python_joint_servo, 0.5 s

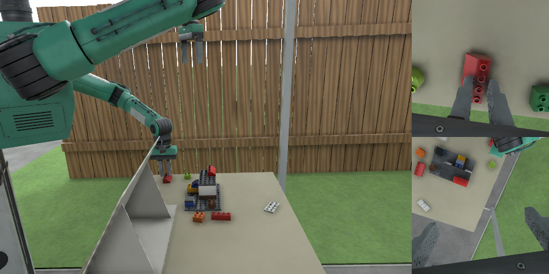R joints 113 15 -91 84 -68 97 -110, 579 6 504, 0 0 -100, 0 100 0, 110. L joints 63 32 -98 105 60 -76 136, 472 101 33, 0 0 -100, -84 54 0, 19. Torso joints 708. Base. Camera 95 -943 521, 47 84 -29, 87 -50 -4
right.servo_j([1.973, 0.257, -1.589, 1.460, -1.194, 1.695, -1.918])
right.gripper.move(0.110)
left.servo_j([1.095, 0.557, -1.711, 1.834, 1.055, -1.320, 2.376])
left.gripper.move(0.019)
torso.move(0.708)
base.move(0.000, 0.000, 0.000)

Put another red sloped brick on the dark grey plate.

left.servo_j([1.095, 0.557, -1.710, 1.833, 1.057, -1.320, 2.374])
left.gripper.move(0.000)
